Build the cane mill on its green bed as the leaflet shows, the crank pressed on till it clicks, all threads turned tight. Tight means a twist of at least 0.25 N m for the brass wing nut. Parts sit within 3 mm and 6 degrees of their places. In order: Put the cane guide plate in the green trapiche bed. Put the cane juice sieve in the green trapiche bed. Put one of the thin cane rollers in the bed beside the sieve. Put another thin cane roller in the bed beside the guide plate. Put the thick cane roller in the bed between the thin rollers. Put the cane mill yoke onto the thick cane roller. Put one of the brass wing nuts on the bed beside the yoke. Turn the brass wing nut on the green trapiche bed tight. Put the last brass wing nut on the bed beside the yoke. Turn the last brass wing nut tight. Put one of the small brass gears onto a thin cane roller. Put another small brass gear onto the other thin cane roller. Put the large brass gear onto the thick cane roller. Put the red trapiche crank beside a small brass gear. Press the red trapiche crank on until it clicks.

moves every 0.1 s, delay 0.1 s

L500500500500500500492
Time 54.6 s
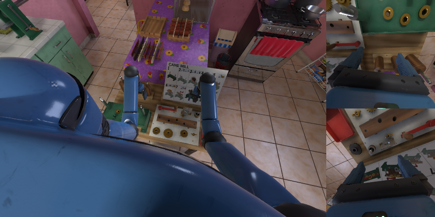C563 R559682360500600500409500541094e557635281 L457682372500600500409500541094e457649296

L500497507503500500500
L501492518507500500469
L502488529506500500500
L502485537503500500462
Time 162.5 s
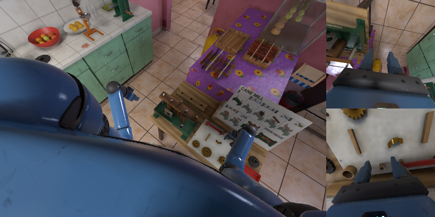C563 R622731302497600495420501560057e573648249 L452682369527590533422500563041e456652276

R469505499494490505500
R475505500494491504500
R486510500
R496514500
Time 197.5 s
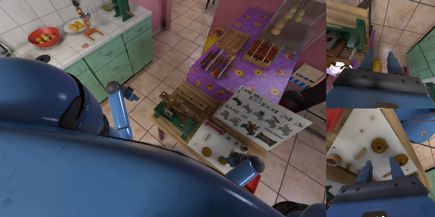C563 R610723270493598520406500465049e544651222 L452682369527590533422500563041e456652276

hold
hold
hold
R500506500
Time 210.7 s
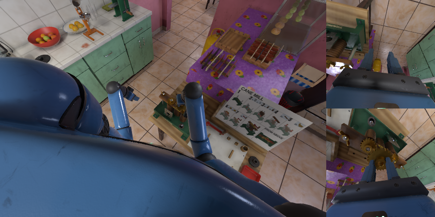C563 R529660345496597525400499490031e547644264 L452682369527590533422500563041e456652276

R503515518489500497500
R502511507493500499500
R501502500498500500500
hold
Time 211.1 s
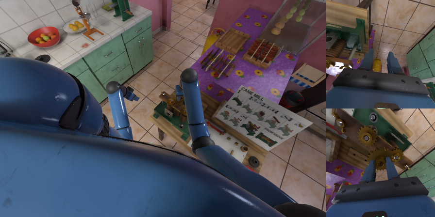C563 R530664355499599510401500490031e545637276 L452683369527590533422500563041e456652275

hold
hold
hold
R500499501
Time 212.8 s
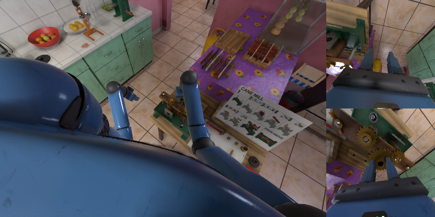C563 R530668355499599511401501490031e545638275 L452682369527590533422500563041e456652276

R499503499
R500503499
R500504499
R500504499
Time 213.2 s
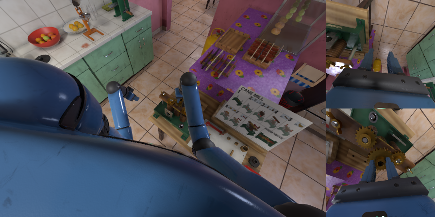C563 R530670355500599511401501490031e546639274 L452682369527590533422500563041e456652276

R500504499
R500503499
R500503499499500500500
R499504499
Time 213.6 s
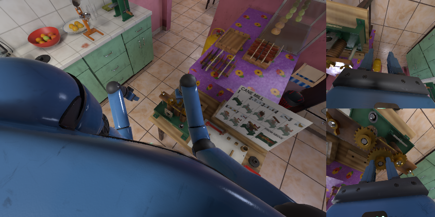C563 R530673355499599511401501490031e546639274 L452682369527590533422500563041e456652276

R499504500
R500504499
R500503499
R500504499
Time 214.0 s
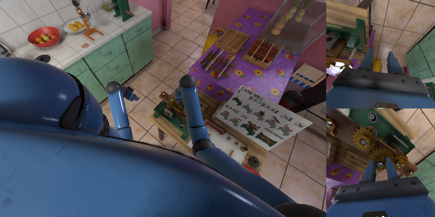C563 R530675355500599511401501490031e546639273 L452682369527590533422500563041e456652276

R500504499
R500504499
R499503499
R499503499
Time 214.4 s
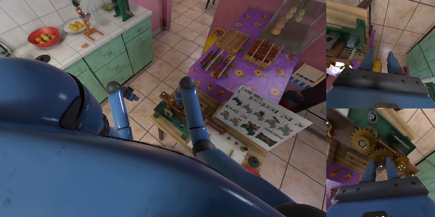C563 R530677355499599511401501490031e546639273 L452682369527590533422500563041e456652276

R500502499
hold
hold
R500500500500500500518
hold
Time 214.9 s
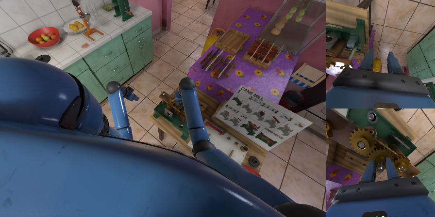C563 R530679355500599510401501490031e546640273 L452682369527590533422500563041e456652276

hold
hold
hold
hold
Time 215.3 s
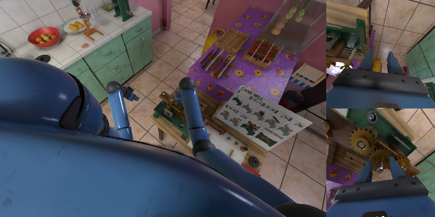C563 R530679355500599510401501490049e546640273 L452682369527590533422500563041e456652276

R500499499
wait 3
R500488500
R501476501
R509469503501496501500
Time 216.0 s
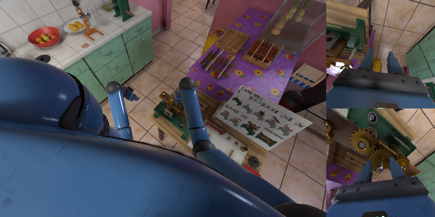C563 R530675355499599511401501490049e546639274 L452682369527590533422500563041e456652276

R519469505502492501500
R534481506502491501500
R547496506501490501496
R552509503499489500500
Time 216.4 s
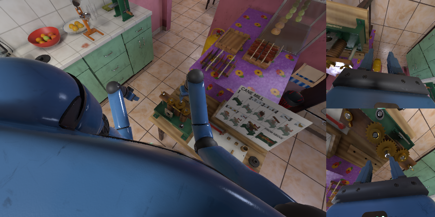C563 R539665357497599513402500480049e550638276 L452682369527590533422500563041e456652276

R551516498499489500495
R549522494500489501500
R546525491501489501500
R544528487502489500500
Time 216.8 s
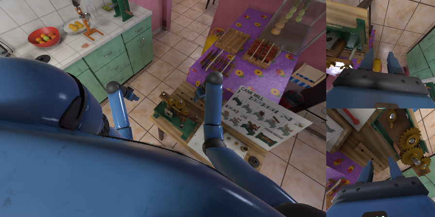C563 R564673356493599511408498462044e561640273 L452682369527590533422500563041e456652276

R542530485502489500497
R539532483501490501500
R537533481501490501500
R534536479502489500500
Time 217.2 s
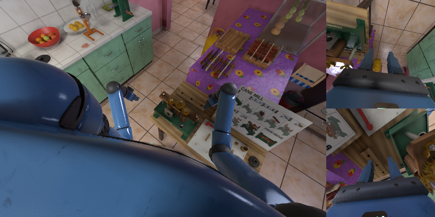C563 R580685350490599512414498449041e566642267 L452682369527590533422500563041e456652276

R531537479502489500500
R527540478502489500500
R524543478502489500500
R520545480502490500500
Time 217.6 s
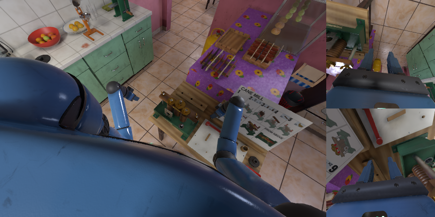C563 R595705339486598513426498433041e570645259 L452682369527590533422500563041e456652276

R515546484502490500500
R509543489501491500500
R505536494501492500500
R502520498
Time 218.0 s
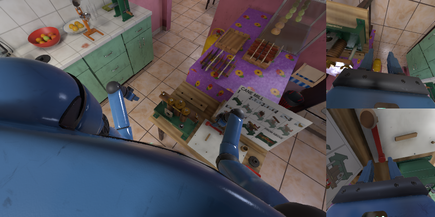C563 R601724333483598512437499423041e573644260 L452682369527590533422500563041e456652276

hold
R499499500
hold
hold
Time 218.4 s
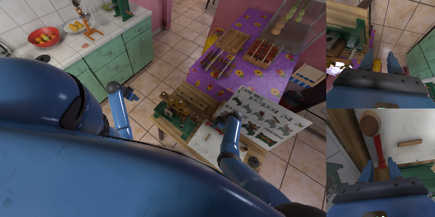C563 R601728333483598513438500421041e574644260 L452682369527590533422500563041e456652276

hold
R500507499500501500500
R500515499500502500500
R500520500
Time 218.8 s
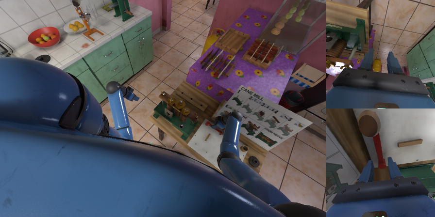C563 R601730333483598513437500422041e574644261 L452682369527590533422500563041e456652276

R501522500
R500519499
R500512500500500499460
R500506500
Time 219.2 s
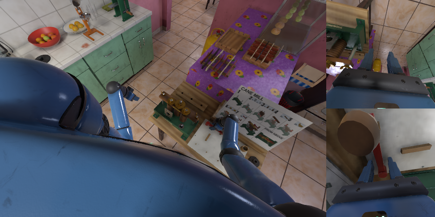C563 R601739333484598513437500423041e576641265 L452682369527590533422500563041e456652276

hold
hold
hold
R500500500
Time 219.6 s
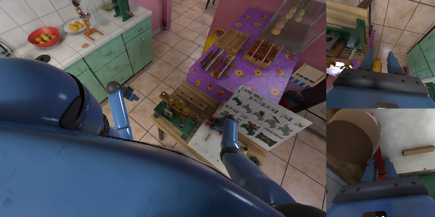C563 R601739333484598513437500422018e577641265 L452682369527590533422500563041e456652276

hold
hold
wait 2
R500493500
R499484501
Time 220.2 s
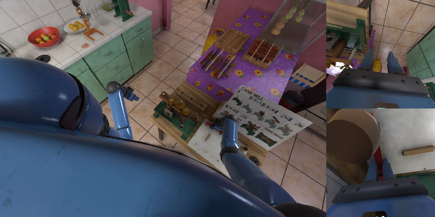C563 R601739333484598513437500422018e577641265 L452682369527590533422500563041e456652276

R496473505
R491465510
R485460515
R480458519
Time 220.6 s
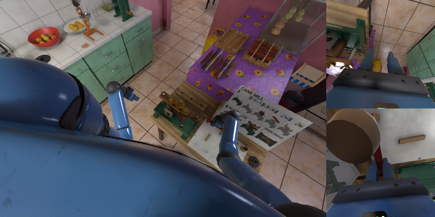C563 R597724337485598513437501423018e572644261 L452682369527590533422500563041e456652276

R477459520
R476460519
R474460518
R472459516
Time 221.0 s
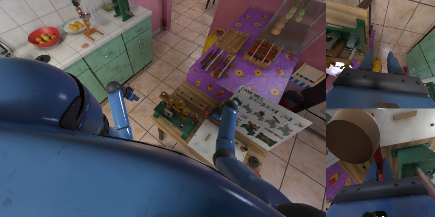C563 R587706345485598513437500423018e568644263 L452682369527590533422500563041e456652276

R470459514
R469460512
R468461511
R467461509
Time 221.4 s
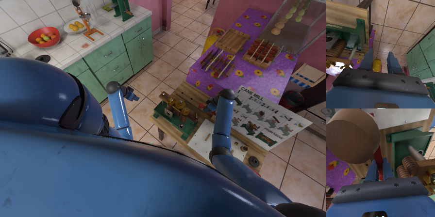C563 R575690350485598513437501423018e565643265 L452682369527590533422500563041e456652276

R466462506
R464463504
R463464501502500500500
R461466498503500500500
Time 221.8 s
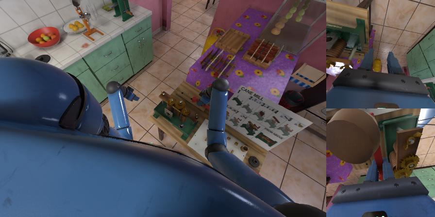C563 R559673353485598514437501423018e560642269 L452682369527590533422500563041e456652276

R459472494504500501500
R459479492504499501500
R468497490499499500500
R479512491494500500500
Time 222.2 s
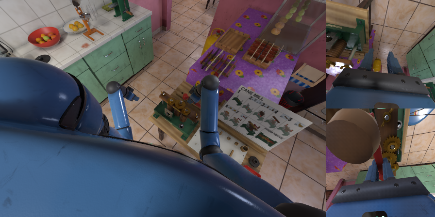C563 R541664350485597518437504422018e553643268 L452682369527590533422500563041e456652276

R490513495494500500500
hold
hold
hold
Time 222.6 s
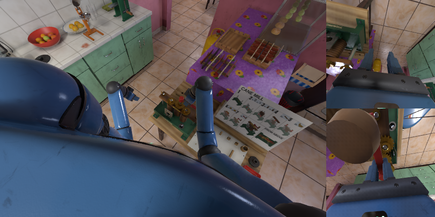C563 R538667348485598513437500422018e552642268 L452682369527590533422500563041e456652276

hold
hold
R500499499
R500499499
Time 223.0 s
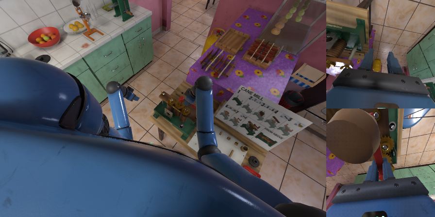C563 R538667348485598513437500422018e552642268 L452682369527590533422500563041e456652276

hold
hold
hold
R500501499
R500503500
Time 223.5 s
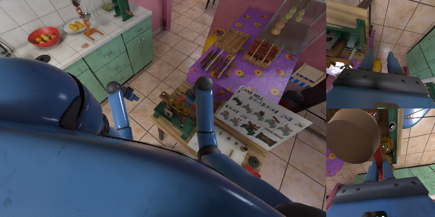C563 R538667348484598513437500422018e552643268 L452682369527590533422500563041e456652276

R500505500
R500505500
R500504500
R500504499
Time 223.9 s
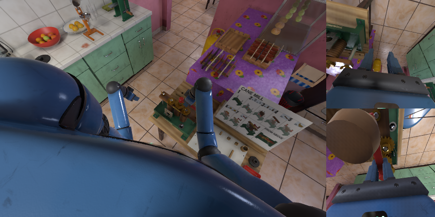C563 R538669348484598513437500422018e552643267 L452682369527590533422500563041e456652276

R500505499
R500505500
R500504500
R500504500
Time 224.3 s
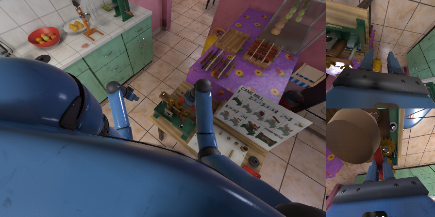C563 R538672348485598513437500422018e552643267 L452682369527590533422500563041e456652276

R500504499
R500504499
R500505500
R500503500
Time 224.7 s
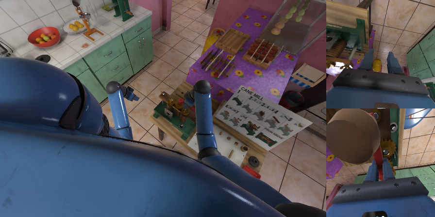C563 R538674348485598513437500422018e552644266 L452682369527590533422500563041e456652276

hold
hold
R500500500500500501518
R500499500
hold
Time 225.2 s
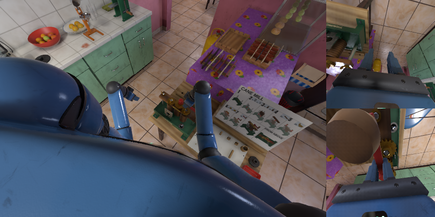C563 R538674348484598513437500422018e553644265 L452682369527590533422500563041e456652276

hold
hold
hold
hold
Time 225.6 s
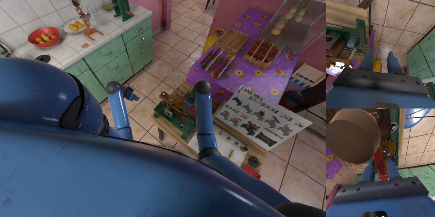C563 R538674348484598513437500422036e553644266 L452682369527590533422500563041e456652276

hold
R500486500
R499474501500500500465
R491476506
R483485512
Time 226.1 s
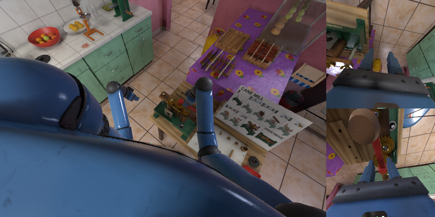C563 R536666349484598513437500422027e552642269 L452682369527590533422500563041e456652276

R478495517
R478502518
R486502511
R496500503
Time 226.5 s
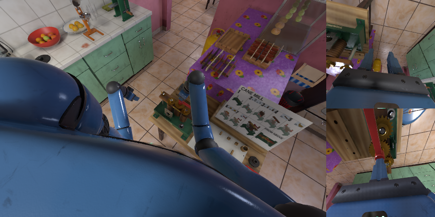C563 R528666356484598513437500422000e549638275 L452682369527590533422500563041e456652276

hold
hold
hold
R500500500
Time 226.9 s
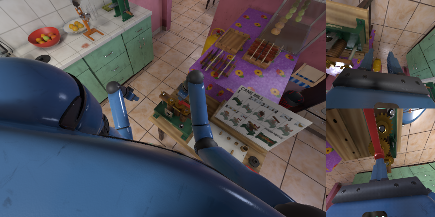C563 R528666356484598513437500422000e548638275 L452682369527590533422500563041e456652276

R500502500
R500504500
R500505500
R500505500
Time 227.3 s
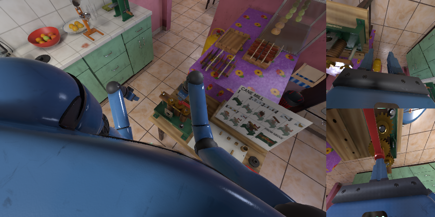C563 R528667356484598513437500422000e549638275 L452682369527590533422500563041e456652276

R500504499
R500505499
R500507500
R500509499
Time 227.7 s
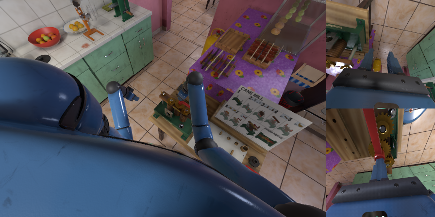C563 R528668357484598514437500422000e549639275 L452682369527590533422500563041e456652276

R500511499
R500513499
hold
hold
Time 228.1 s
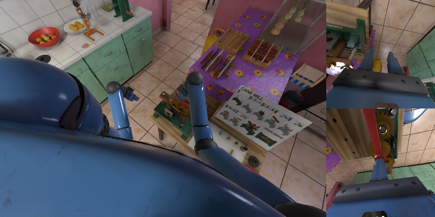C563 R528668357484598514437501422000e549639275 L452682370527590533422500563041e456652277

R500502499
R499491498499500500510
R496480491504500501508
R494474481508500502534
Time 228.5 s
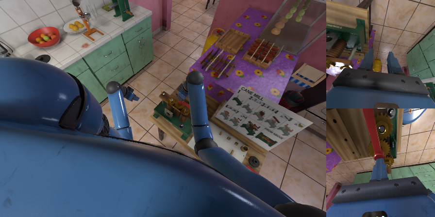C563 R528664354483597515437502422000e548639272 L452682369527590533422501563041e456652275

R491476470510500503500
R488477462511500504540
R487480460510500504540
R487483461509500503540
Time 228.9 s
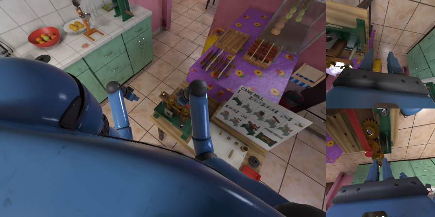C563 R524655342479593529437510423022e549645263 L452682369527590533422500563041e456652276

R487485460507500503540
R487488460506500503537
R490495466
R493502474499500500500
